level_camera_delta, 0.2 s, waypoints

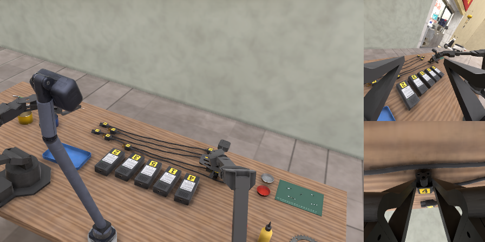R 267 1054 1159, 16 89 43, -91 -3 40, 25. L -336 746 1152, 95 10 31, 32 -31 -89, 66. Camera 1072, 6 56 83, 99 -10 0

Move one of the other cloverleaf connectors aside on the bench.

R500502500500500500515 L504507498505503505500
